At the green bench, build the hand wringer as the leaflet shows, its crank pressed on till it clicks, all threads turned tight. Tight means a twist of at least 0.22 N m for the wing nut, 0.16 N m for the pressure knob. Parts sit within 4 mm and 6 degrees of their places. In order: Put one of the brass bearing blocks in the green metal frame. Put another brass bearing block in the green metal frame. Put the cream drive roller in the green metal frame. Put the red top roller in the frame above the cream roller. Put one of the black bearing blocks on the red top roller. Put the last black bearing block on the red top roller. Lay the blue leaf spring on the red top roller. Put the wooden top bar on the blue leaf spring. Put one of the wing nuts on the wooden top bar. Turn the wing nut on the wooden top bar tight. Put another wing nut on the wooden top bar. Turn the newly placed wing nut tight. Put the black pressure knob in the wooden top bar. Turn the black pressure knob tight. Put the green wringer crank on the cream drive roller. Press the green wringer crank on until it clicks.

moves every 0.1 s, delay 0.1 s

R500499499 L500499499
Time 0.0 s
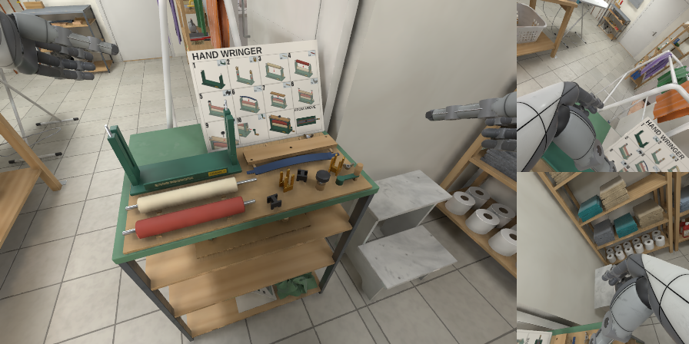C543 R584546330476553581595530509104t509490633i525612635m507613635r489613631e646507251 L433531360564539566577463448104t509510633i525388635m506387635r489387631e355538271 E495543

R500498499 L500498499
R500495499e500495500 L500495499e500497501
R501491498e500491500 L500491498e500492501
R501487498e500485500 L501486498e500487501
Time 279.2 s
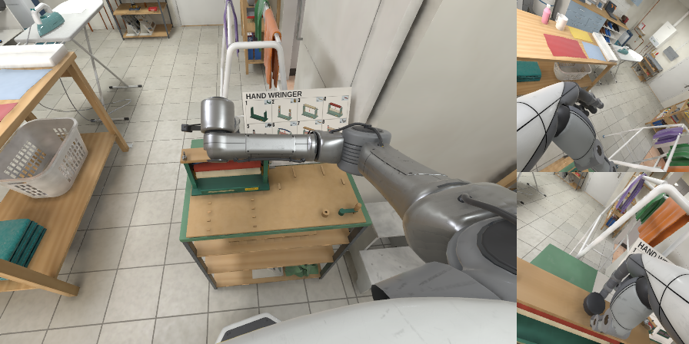C552 R478635385501600500506500600018t515527634i517573635m507549567r489547560e564596342 L407528343548539578586463465104t509510633i525388635m506387635r489387631e351535240 E483552

Rt499494500i500506500m500499503r500499502
Rt499492500i500508500m500498507r500498506
Rt499494500i500506500m500499509r500497507
Rt500498500m500499508r500498507
Rm499500505r500499505
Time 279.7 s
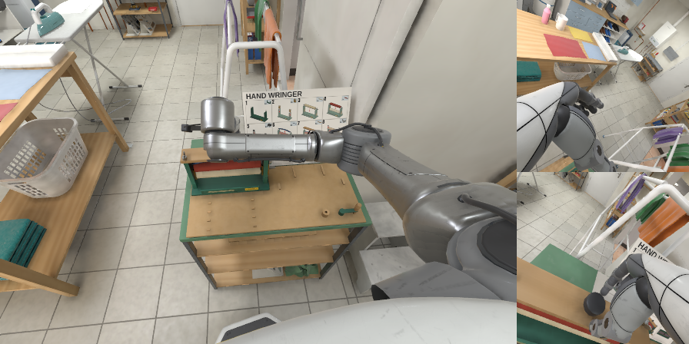C552 R478635385501600500506500600028t513519634i517581635m507547575r489544567e564596342 L407528343548539578586463465104t509510633i525388635m506387635r489387631e351535240 E483552

Rm499500503
Rr500500502
Rm500500501
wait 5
R501499499500500501500
hold
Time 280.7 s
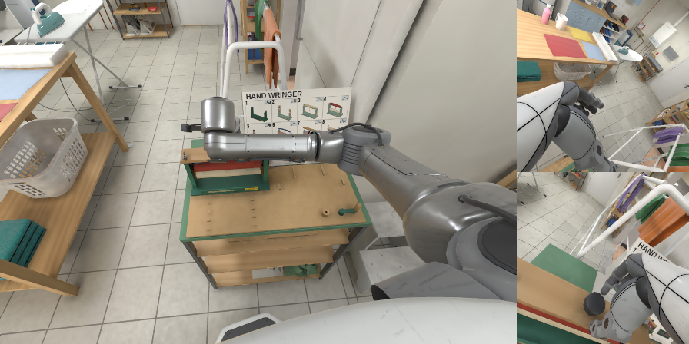C552 R479635385501600500506500600028t514520634i517582635m506547580r489544571e564596342 L407528343548539578586463465104t509510633i525388635m506387635r489387631e351535240 E483552

hold
R498495499
R494490499
R495485499
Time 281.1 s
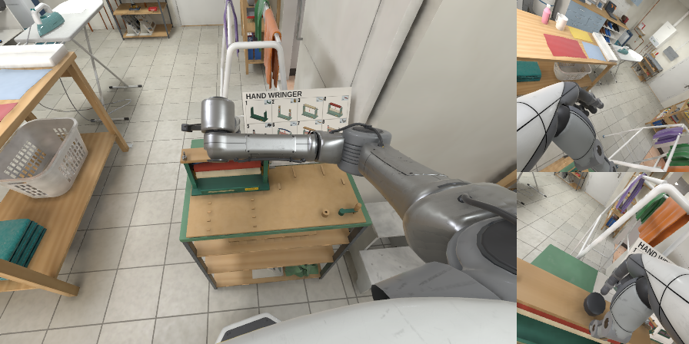C552 R478635385500600500506500600028t514520634i517582635m506547580r489544571e564596342 L407528343548539578586463465104t509510633i525388635m506387635r489387631e351535240 E483552

R499484499
R502484499
R502487500
R502492500
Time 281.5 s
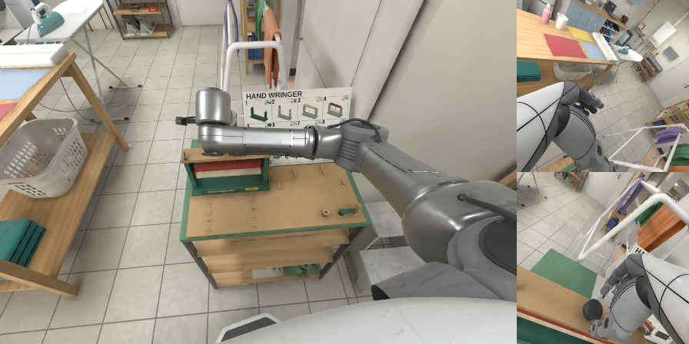C552 R477629385500600500506500600028t514520634i517582635m506547580r489544571e562594343 L407528343548539578586463465104t509510633i525388635m506387635r489387631e351535240 E483552

hold
hold
hold
Rt499497501i500505501m500500505
Rt498488501i503515502m499506524
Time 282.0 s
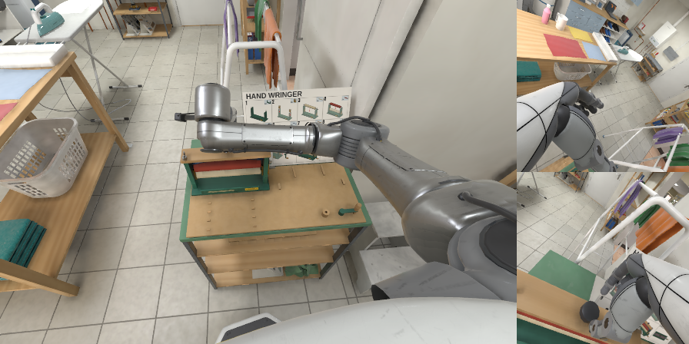C552 R477627385500600500506500600029t513519634i517583636m506546581r489544571e562593343 L407528343548539578586463465104t509510633i525388635m506387635r489387631e351535240 E483552

Rt496478501i505523501m499530547
Rt496475498i507521499m500557547
Rt497482498i506516498m501557529
Rm501535507
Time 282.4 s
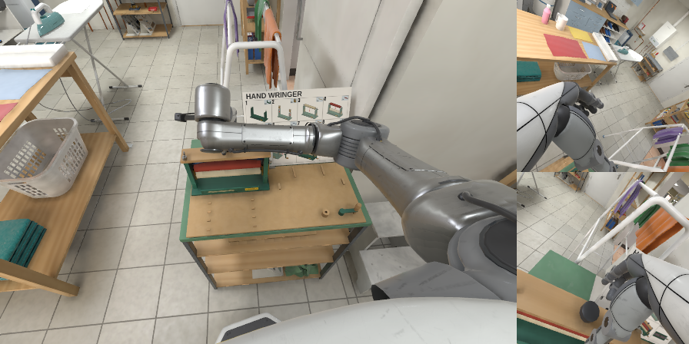C552 R476627385500600500506500600085t510496634i523606636m506587633r489544571e562593343 L407528343548539578586463465104t509510633i525388635m506387635r489387631e351535240 E483552

Rm501516500
hold
hold
R508499497501500498500t501504501i500496501m500496501 Lt500498501i500502501m500502500r500502500
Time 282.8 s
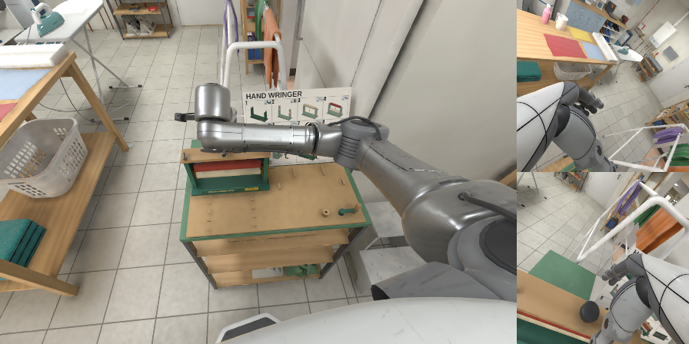C552 R476627385500600500506500600104t509490633i525612635m507613635r489544571e562593343 L407528343548539578586463465104t509510633i525388635m506387635r489387631e351535240 E483552

R516499494501500495500t501507501i500493501m500492501 Lt501495501i500505501m500505500r500505500
R529499490500499490500t502510500i500490500m500489500 Lt501492500i500508500m500508500r500508500
R539499486500499485500t502510500i500490500m500489500e517491503 L503500499t502491500i500508499m500510500r500510500
R547499484500499482500t502510500i500490500m500490500e521487504 L505504501500502502500t502490500m500511500r500511500
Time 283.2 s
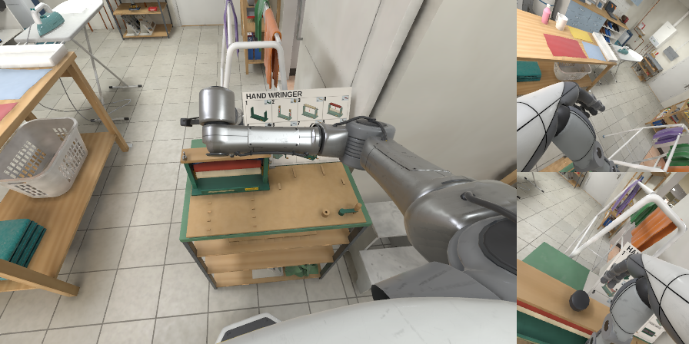C552 R485627382510600500506499600088t510499634i525603636m507603635r489544571e565592343 L407528343548539578586463465091t510503634i525396637m506394635r489393631e351535240 E483552

R549499483500498481500t502510500i500490500m500490500e524476508 L508511505499505504500t501495500i500506499m500505500r500505500
R551500482499498481500t502510500i500489500m500489500e525463511 L512522510499509506500t501495500m500505500r500505500
R552500483499498480500t502511500i500489500m500489500e523455512 L516530515499512508500t500496500m500501500r500504500
R552501483499499480500t502510500i500489500m500489500e519452511 L518536518499515510500t501483500i500509501m500506500
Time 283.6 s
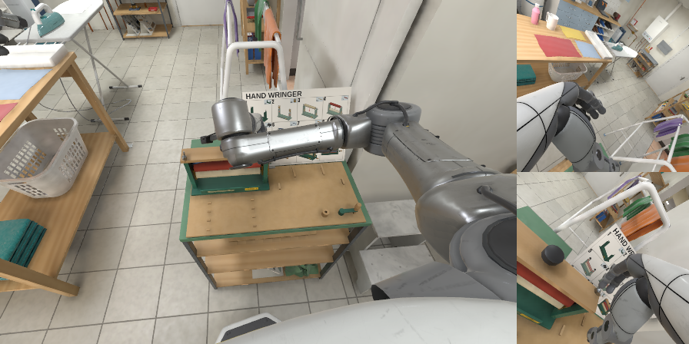C552 R508628375538592502502497600059t512513634i525588636m507588636r489544571e578579347 L411537347554544572584469456075t511494634i525403635m506403635r489403631e351539243 E483552

R552501482499499480500t502510500i500489500m500489500e514450510 L520539519498516511500t500499500i500502500m500502500
R552500482499499480500t501509501i500495500m500494500e509448509 L520540519498516512500
R552500482499499480500t500502500i500495500m500495500e502447508 L521540518499516512500
R552501482500499480500t500502500e499452506 L521540518499516511500
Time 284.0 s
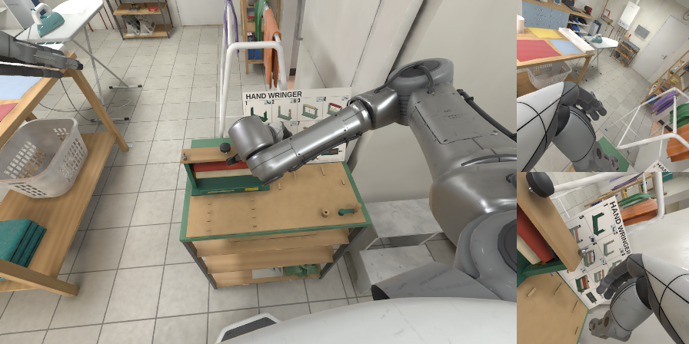C552 R527628368559581503499497600039t514523634i525578636m507578636r489544571e582564350 L418552354560554559577480440069t512491634i525406635m506405635r489405631e352545248 E483552

R552502483500499481500t500502499m500497499e494461505 L521540519498515511500
R549508484499499482500t501510498i500495499m500495498r500500498e492472504 L521540519498516511500
R546516485499499483500t500502500i501500500m500499500r500499500e489486504 L521539520499516511500
R541527486500499484500t500503500i500498500m500498500r500500499e483504504 L521539520499516511500
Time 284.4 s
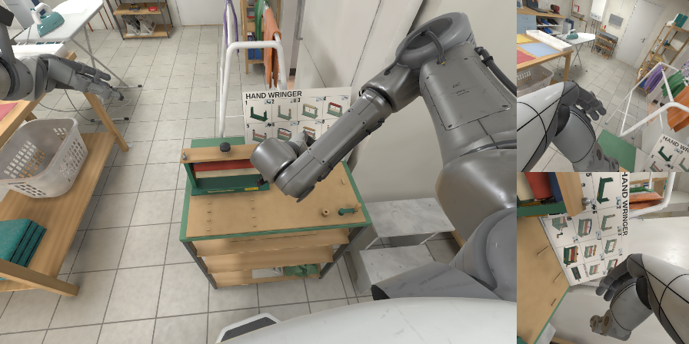C552 R550631361579561505495497600028t515529633i525574635m507573634r489543570e580547352 L428571363562566542562490422071t511493634i525405635m506405635r489405631e355556259 E483552

R538536486500499485500t499497501i500502500m500502501r500500501e482516504 L521540519499516512500
R535541487499499487500e483527502 L521539519499516512500
R534543488500499488500e485534500 L522539520498515511500
R534543488500499488500m500501500e488537498 L522539519498515511500
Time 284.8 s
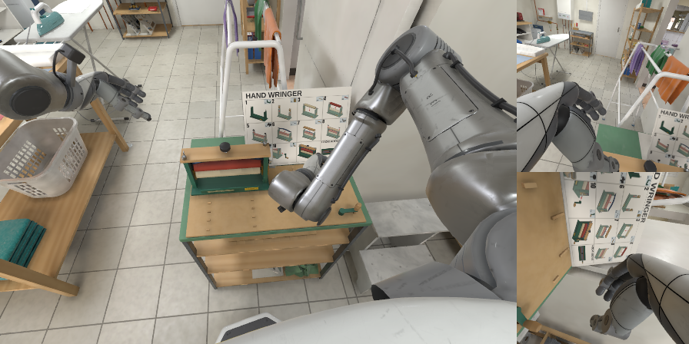C552 R564644357589546507493499600032t515527634i525575635m507575635r489543571e576553352 L435586369559576528546496411071t511493634i525405635m506405635r489405631e359561266 E483552

R534544488500499488500t500499500e489540496 L523540519499516511500
R533541488500499489500e490539494 L522540519499516512500
R529538489500499490500 L521540519499515511500
R522528491500499492500 L520539518499514510500
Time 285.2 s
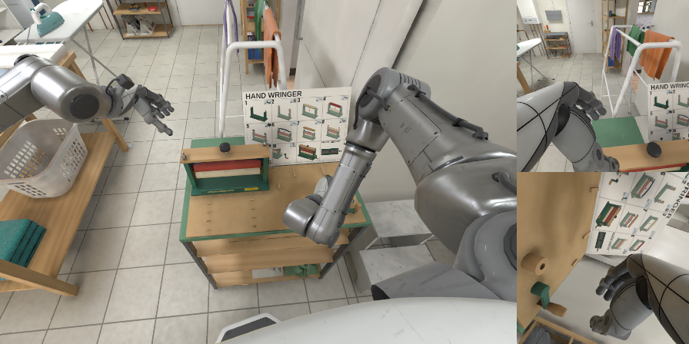C552 R577661352595530508492499600034t514526634i525575635m507576635r489543571e571569351 L443603377551585513525499403071t511493634i525405635m506405635r489405631e367567277 E483552

R515519494500499495500 L519539515499513509500
R507508497 L516537510500509507500
L512535505500505504500
R500499498 L509532502
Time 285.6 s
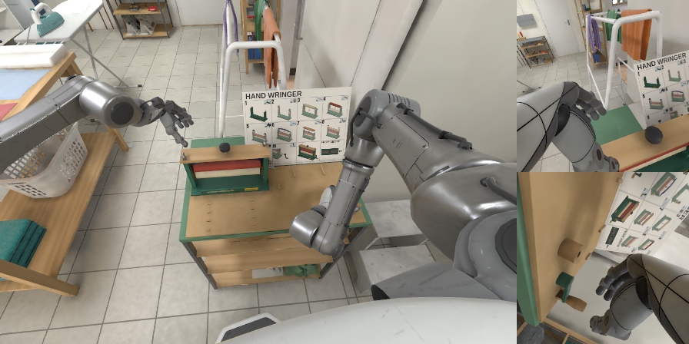C552 R582668350597524509491500600034t514526634i525576635m507576635r489543571e570578348 L450619382543590504509500400071t511493634i525405635m506405635r489405631e375573286 E483552

L507529500
L505522499
L504514499
L501506499
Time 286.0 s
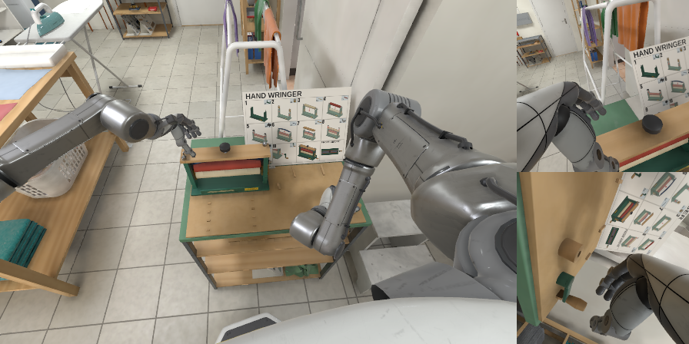C552 R583668350597524509491500600034t514526634i525576635m507576635r489543571e571578348 L453630383542591503509500400071t511493634i525405635m506405635r489405631e379579287 E483552

L500502499
hold
L500499498
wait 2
R499499499 L500498498
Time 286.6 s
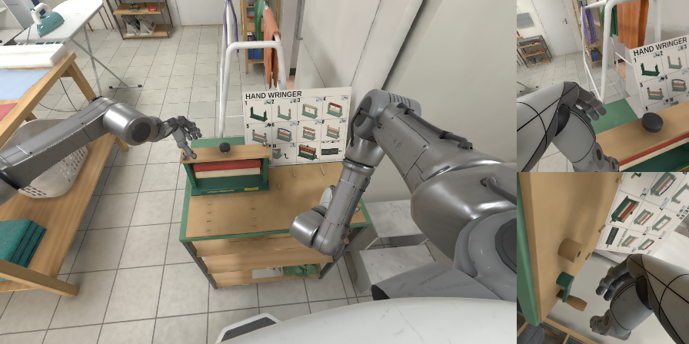C552 R583668350597524509491500600034t514526634i525576635m507576635r489543571e571578348 L453632383542591504509500400071t511493634i525405635m506405635r489405631e379580287 E483552

hold
R499499499 L500498498
hold
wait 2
R502502499 L501503498
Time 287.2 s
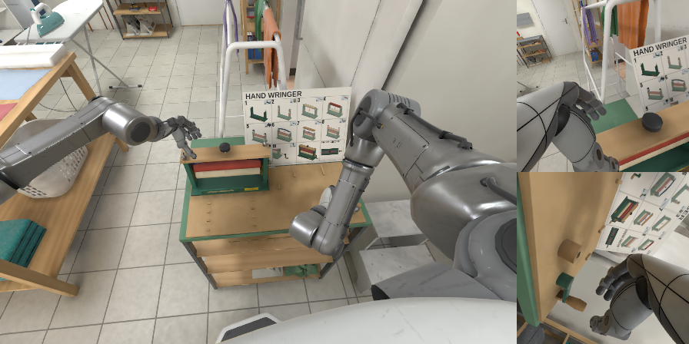C552 R582668350597524509491500600034t514526634i525576635m507576635r489543571e570578348 L453631383542591504509500400071t511493634i525405635m506405635r489405631e379580287 E483552

R505506500 L502507498
R509511500 L503513499
R512514500 L504517500
R513514500 L505519499
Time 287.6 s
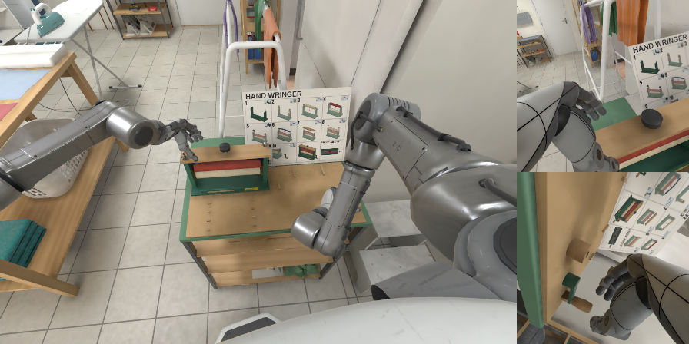C552 R585672351597524509491500600034t514526634i525576635m507576635r489543571e572581347 L454636383542591503509500400071t511493634i525405635m506405635r489405631e381582287 E483552

R511512500 L505516499
R508509499 L502511499
R505506499 L501507498
R502502499 L501503498
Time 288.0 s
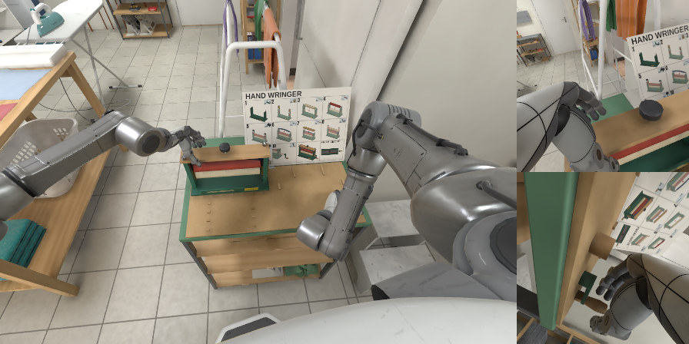C552 R589676351597524509491500600034t514526634i525576635m507576635r489543571e573584346 L455642383542591503509500400071t511493634i525405635m506405635r489405631e382585287 E483552

hold
hold
Rt500502500i500499500m500499500 Lt500498500i500503500m500502500r500502500
Rt501505500i500496500m500495500 Lt501495500i500506500m500505500r500505500
Lt501492500i500509500m500508500r500508500
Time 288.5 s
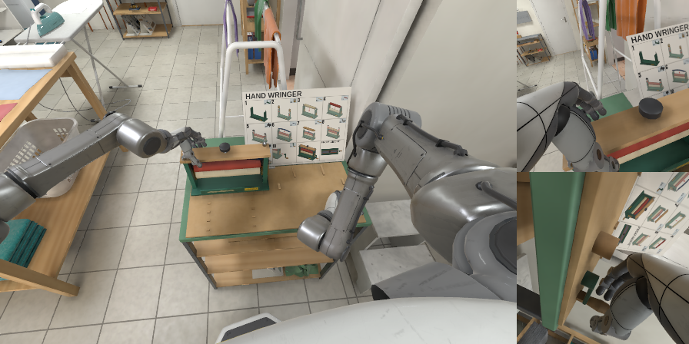C552 R589676351597524509491500600032t515527634i525575635m507575635r489543571e573584346 L455642383542591504509500400069t512492634i525407635m506406635r489406631e382585287 E483552

Rt501504500i500496500m500495500 Lt502490500i500510500m500510500r500510500
Rt501504500i500496500m500495500 Lt502490500i500505500m500506500r500505500
Ri500496500m500495500 Lt501497500i500500501m500505500r500505500
Rt501503500i500496500m500495500 Lt500497500i500503500m500501500r500501500
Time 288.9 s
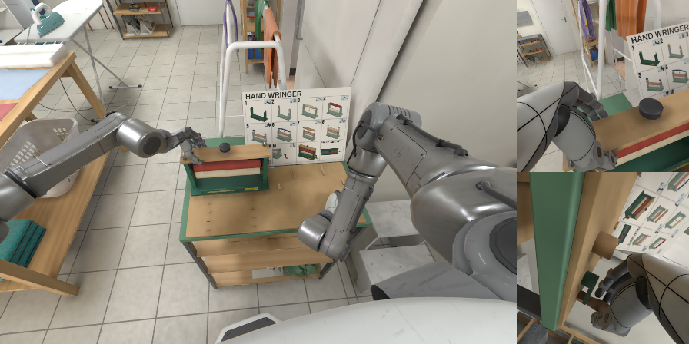C552 R589676351597524509491500600019t516533634i525569635m507567635r489543571e573584345 L455642383542591504509500400053t513484634i525414635m506415636r489415631e382585287 E483552

Rt501504500i500496500m500495500 Lt501487498i499509499m500504499r500502500
Ri500496500m500495500 Lt501477496i499514498m500507498r500503499
Rt500499500i500496500m500500499 Lt502475495i499514498m500508498r500504499
Rt500501500i500499500m500498499 Lt502474495i499516497m500509498
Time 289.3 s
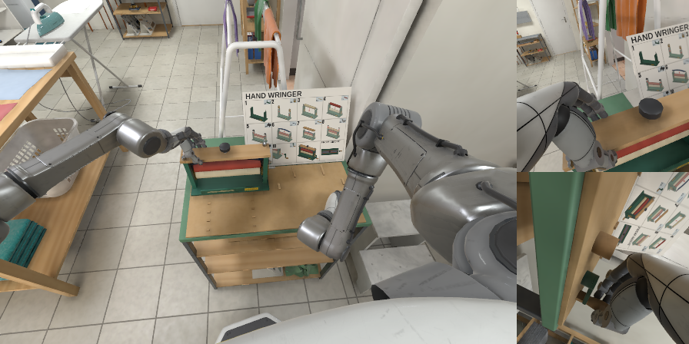C552 R589676351597524509491500600015t516533635i526565636m507564636r489543571e573584346 L455642383542591504509500400051t513482634i525416635m506415635r489415631e382585287 E483552

Rt501511497i499496499m500495498r500500499 Lt502474495
Rt502522493i499493497m499490496r500500497 Lt502474495i499516497m500509498
Rt503527490i498489496m499488495 Lt502474494
Rt503526490m499488494r500500497 Lt502474494
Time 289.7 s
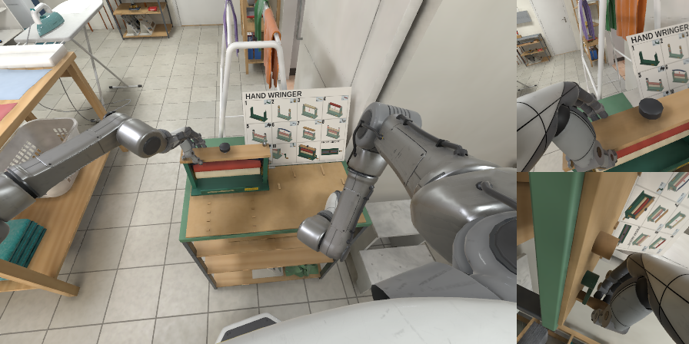C552 R589676351597524509491500600012t516535634i525564635m507563635r489544569e573584346 L455642383542591504509500400050t513482634i525416635m507415635r489415631e382585287 E483552

Rt503525491i498489496r500500497 Lt502474494
Rt502525491r500500497 Lt501474494
Rt502525491r500500497 Lt501474494
Rt502525491r500501497 Lt501474494
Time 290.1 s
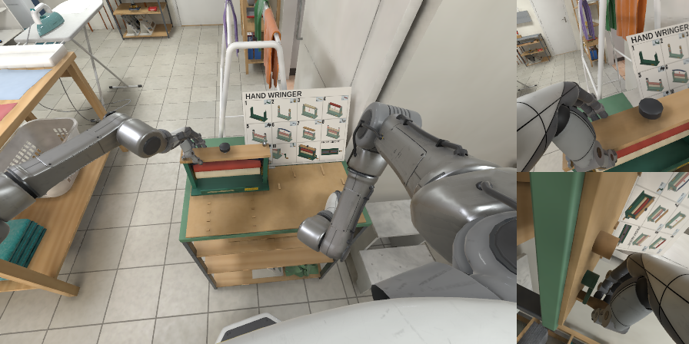C552 R589676351597524509491500600012t516536634i525564635m506563635r489544565e573584346 L455642383542591504509500400050t513482634i525416635m507415635r489415631e382585287 E483552

Rt502525491r500501497 Lt501474495
Rt502525491r500501497 Lt501474495
Rt502525491r500501498 Lt501474494
Rt502525491 Lt501474494
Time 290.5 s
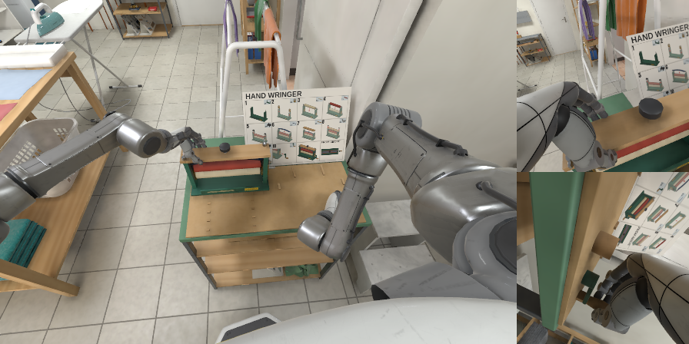C552 R589676351597524509491500600012t516536634i525564635m506563635r489545561e573584346 L455642383542591504509500400050t513482634i525416635m507415635r489415631e382585287 E483552

Rt502525491r500502499 Lt501474494
Rt502525491 Lt501474494
Rt502525491 Lt501474494
Rt502525491 Lt501474494
Rt502525491 Lt501474495
R500495499t502525491 Lt501474495
R500490499t502525491m500488495 Lt501474494
R499481500t502525490e500484506 Lt501474494
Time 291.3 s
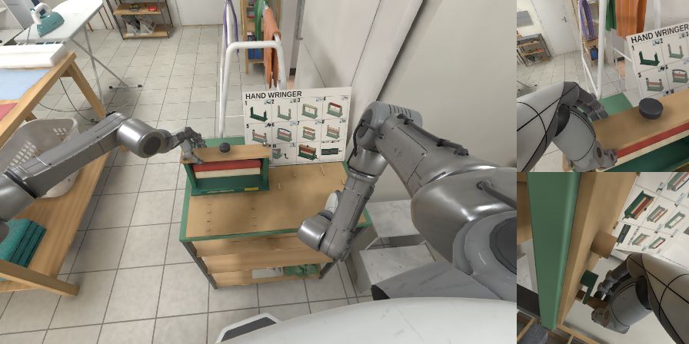C552 R589675351597525509491500600012t516536634i525564635m506563635r489547560e573584346 L455642383542591504509500400050t513482634i525416635m507415635r489415631e382585287 E483552

R497476501500500502500t502525490e502477508 Lt501474494
R492476504500500506500t501525491e505473508 Lt501474494
R487482508499501510500t501524491i498488496e507474506 Lt501474494
R483491512499501514500t501524491 Lt501474494
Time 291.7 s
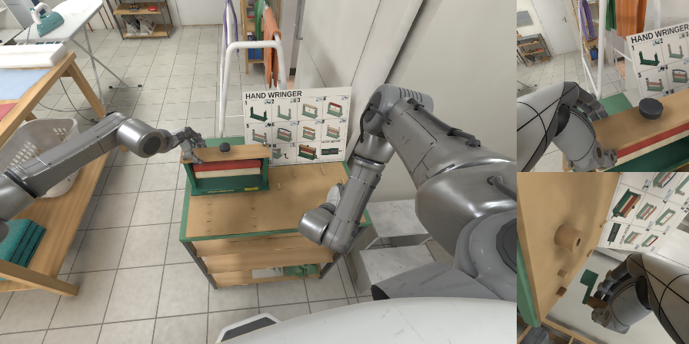C552 R587667352595530509490500600012t516536634i525564635m508563635r489547560e575575348 L455642383542591504509500400050t513482634i525416635m507415635r489415631e382585287 E483552

R480498514498500517500t501525490e515481501 Lt501474494
R478501515498500519500t501525490e522485498 Lt501474494
R478501516498500520500t501524490e527488495 Lt501474495
R478501516499500520500t501524490e530493492 Lt501474495
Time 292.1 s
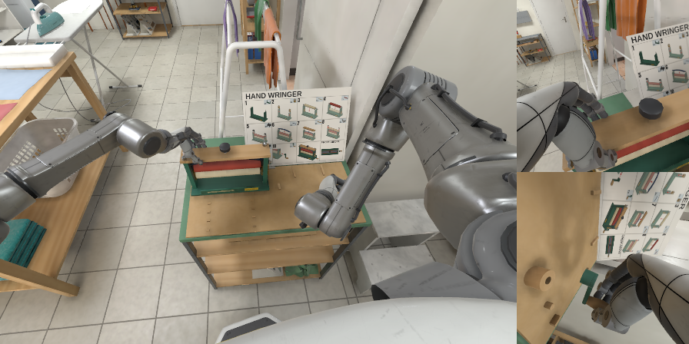C552 R577668359583555507491501600012t516536634i526565635m508563636r489547560e584566348 L455642383542591504509500400050t513482634i525416635m507415635r489415631e382585287 E483552

R479501515499500520500t501524491i498488495e531496490 Lt501474494
R479502515499500520500t501524491e530498489 Lt501474494
R479502516499499520500t501524491e528501488 Lt501474494
R479502516499499520500t501524491e526501488 Lt501474494
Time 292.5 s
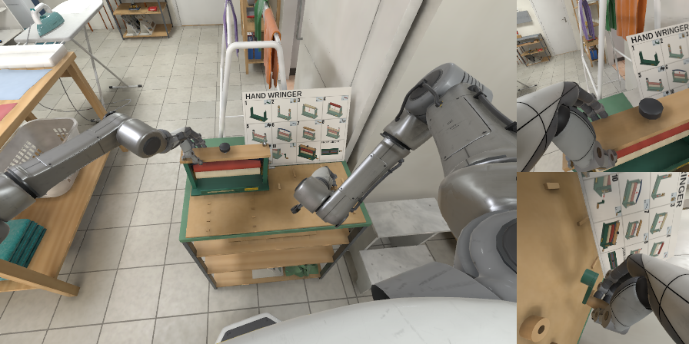C552 R568670365568573506492500600011t516536634i526564635m508563636r489547560e593565345 L455643383542591504509500400050t513482634i525416635m507415635r489415631e382585287 E483552

R480502516498500520500t501524491 Lt501474494
R480502515498500520500t501524491 Lt501474494
R479502516499500520500t501524491 Lt501474494
R479503515499500520500t501524491 Lt501474494
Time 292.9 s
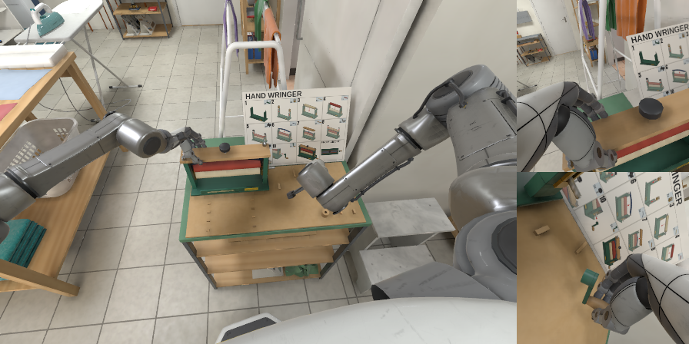C552 R557672373542591503491500600012t516536634i526564635m508563636r489547560e603564341 L455642383542591504509500400050t513482634i525416635m507415635r489415631e382585287 E483552

R480504515499499520500t501524491 Lt500474495
R479504515499499520500t501524491m498487494 Lt500474495
R479504516499500520500t501524491e507504495 Lt500474494
R480504516498500520500t501524491e506506495 Lt500474494
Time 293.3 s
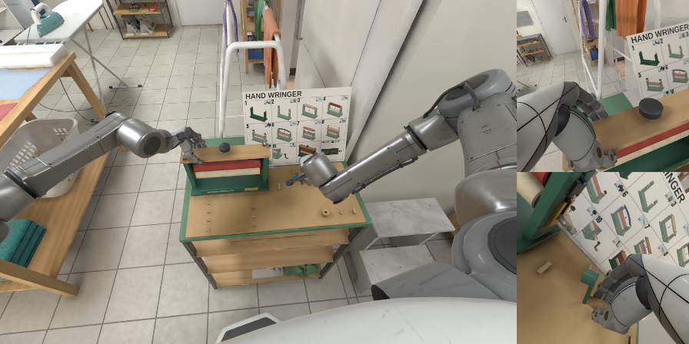C552 R549674379520598502491500600011t516536634i526564635m507563635r489547560e606565339 L455642383542591504509500400050t513482634i525416635m507416635r489415631e382585287 E483552

R480504515498500520500t501524491e506510494 Lt500474494
R480504515499500520500t501524491e506515493 Lt500474494
R480505515499500520500t501524491e504518493 Lt500474494
R483507512499500517500t501524491 Lt500474494
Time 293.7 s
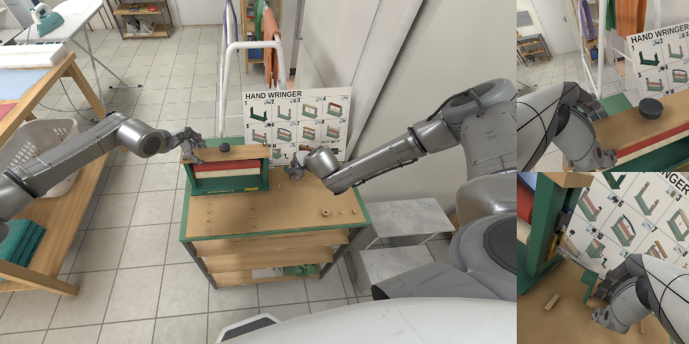C552 R538676387490599499491500600011t516536634i526565635m506563635r489547560e609569336 L455642383542591504509500400050t513482634i525416635m507416635r489415631e382585287 E483552

R486508509499500514500t501524491 Lt500474494
R491508505500500509500t501524491 Lt500474494r500503500
R496506502500500505500t501524491 Lt500474494
R498503500t501524491 Lt500474494
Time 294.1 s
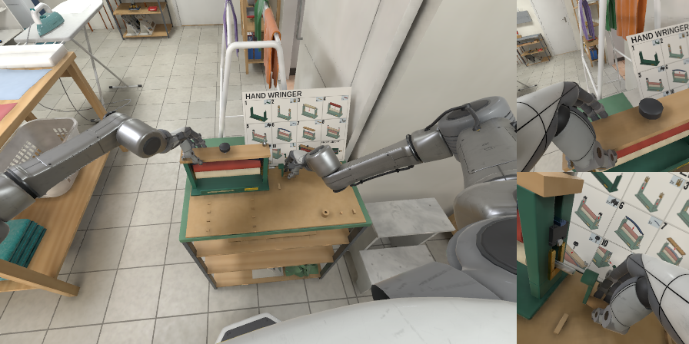C552 R534679390477597498490500600011t516536634i526565635m506563635r489547560e609575334 L455642383542591504509500400050t513482634i525416635m507416635r489415631e382585287 E483552

Rt501524491 Lt500474494r500504500
Rt501524491 Lt500474494
R500499498t501524491 Lt500474494
R500499498500500501500t501524491 Lt500474494
Rt501524491 Lt500474494
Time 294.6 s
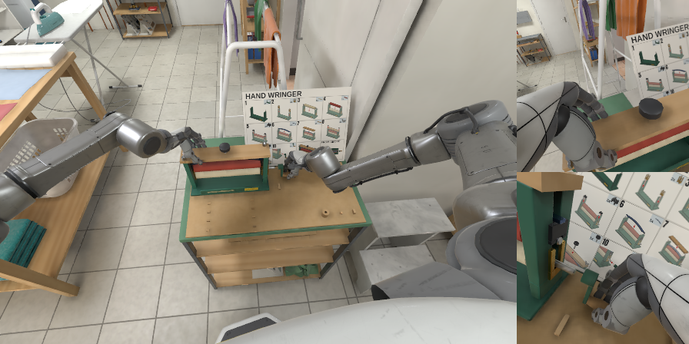C552 R533680390476597498490500600011t516536634i526565635m506563635r489547560e610577333 L455642383542591504509500400050t513483634i525416635m507416635r489416631e382585287 E483552

Rt501524491 Lt500474494
R498499499501500500500t501524491 Lt500474494
R497499499502500501500t500524491 Lt500474495
R495499498503499502500t500524491 Lt500474495
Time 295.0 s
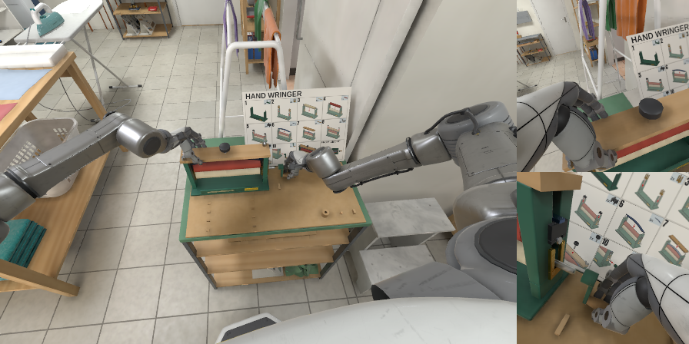C552 R533680390475597498491499600011t516536634i526565635m506563635r489547560e610578332 L455642383542591504509500400050t513483634i525416635m507416635r489416632e382585287 E483552

R495499497502498502500t500524491 Lt500474494
R493499497502498501500t500524491 Lt500474494
R493499498t500524491 Lt500474494
R494499498501500501500t500524491 Lt500474495
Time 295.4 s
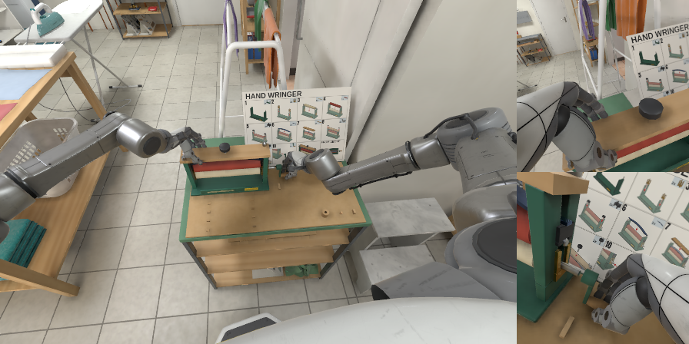C552 R530680389473596500488496599011t516536634i526565635m506563635r489547560e610580332 L455642383542591504509500400050t513483634i525416635m507416635r489416632e382585287 E483552

R495499498t500524491 Lt500474495
R497499498t500524491 Lt500474494
Rt500524491 Lt500474494
R499498499t500524491 Lt500474494
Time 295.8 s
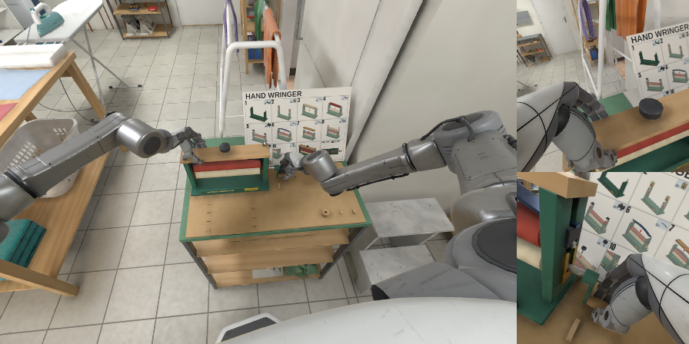C552 R529680389472596501489496599011t516536634i526564635m506563635r489547560e609581331 L455642383542591504509500400050t513483634i525416635m507416635r489416632e382585287 E483552

Rt500524491 Lt500474495
Rt500524491 Lt500474495
Rt500524491 Lt500474495
Rt500524491 Lt500474494
R498499499t500524491 Lt500474494
R497499499t499523491 Lt500474494
R496498498t499523491 Lt499474495
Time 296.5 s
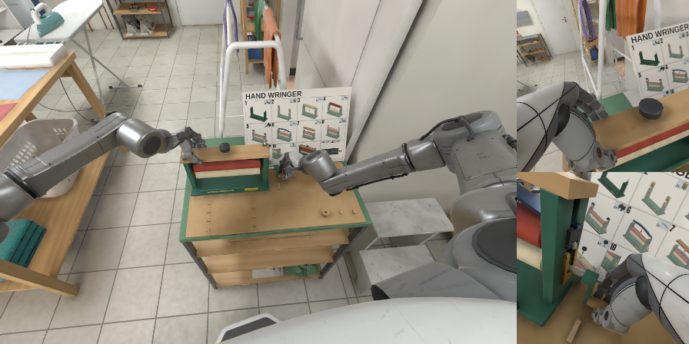C552 R528680389472596501489496599011t516536634i526564635m506563635r489547560e609581332 L455642383542591504509500400050t513483634i525416635m507416635r489416632e382585287 E483552

R496498498t499524491 Lt499474495
R496498498t499524491 Lt499474494r501504499
R497499499t499524491 Lt499474494
Rt499524491 Lt499474494
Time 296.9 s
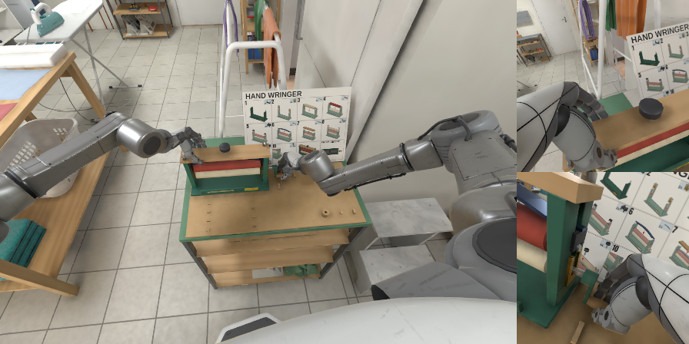C552 R527680389472596501489496599011t516536634i526564635m506563635r489547560e608581332 L455642383542591504509500400050t513483634i525416635m507416635r489416631e382585287 E483552

Rt499524491 Lt499474495
Rt499524491 Lt499474495
Rt499524491 Lt499474495
Rt499512496i499494498m500494497 Lt499474494
Rt500500501i500499500m500499500 Lt499474494
Rt500499500i500501500m500501500 Lt499474494
Lt499474494
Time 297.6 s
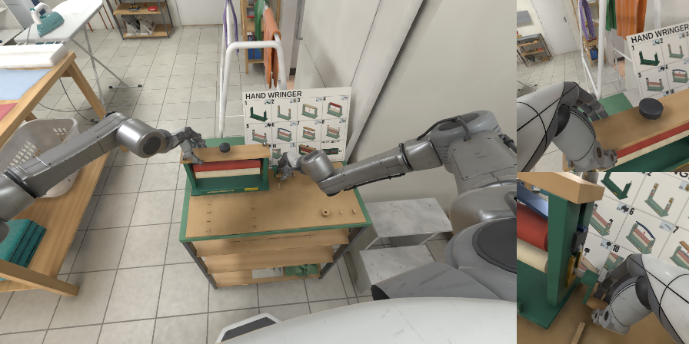C552 R527680389472596501489496599014t516534635i526565635m506563636r489547560e608581332 L455642383542591504509500400050t513483634i525416635m507416635r489416631e382585287 E483552

Rt500500499i500501500m500501500 Lt499474495
Ri500501500m500501500 Lt499474495
Rt499496500i500505500m500505500 Lt499474495
Rt499493500i500507500m500509500r500498505 Lt499474494
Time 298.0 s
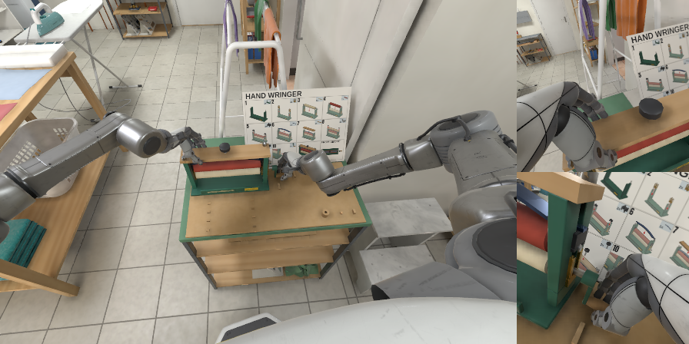C552 R527680389472596501489496599017t516533634i526567635m506565636r489547560e608581332 L455642383542591504509500400050t513483634i525416635m507416635r489416631e382585287 E483552

Rt499495500r500497507 Lt499474494
Rt500498500r500497507 Lt499474494
Rm500501499r500499506 Lt499474494r500504500
Lt499474495
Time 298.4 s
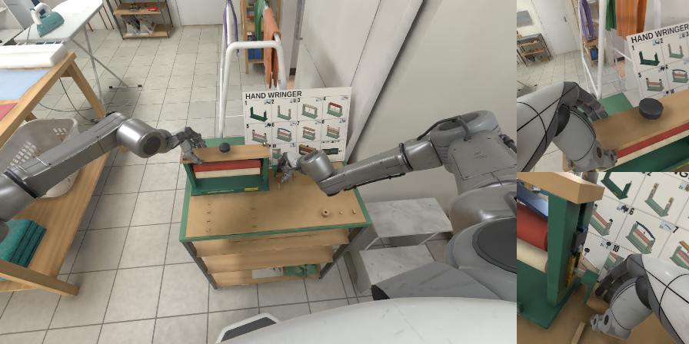C552 R527680389472596501489496599030t515528634i526573635m506574636r489543568e608581332 L455642383542591504509500400050t513483634i525416635m507416635r489416631e382585287 E483552

R501496499 Lt499474495
R503492499r500500501 Lt499474495
R505487499500499501500e503490502 Lt499474494
R506484500499499503500e507487500 Lt499474494
